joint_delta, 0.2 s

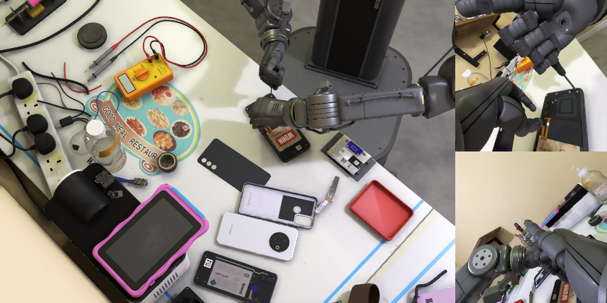R joints -15 40 -45 121 78 37 25, 372 -72 135, 53 84 9, 83 -54 11, 0, tips 58 78 67, 19 36 50, 4 35 43, -10 35 39, -23 33 46. L joints 44 15 -70 87 72 -49 -37, 425 -117 38, 0 -20 -98, 0 98 -20, 6, tips 12 -26 104, 13 -52 106, 5 -36 63, -8 -34 56, -18 -33 50. Torso joints 717. Base. Camera 1045 67 1380, -36 -16 -92, -34 94 -3

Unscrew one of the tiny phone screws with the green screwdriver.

R497492499495498507496500t496502500i500502498m500503501r500502500l500501500 L500500500501499500501501t500500500i500500500m500500499r499500500l500500499 B500500500
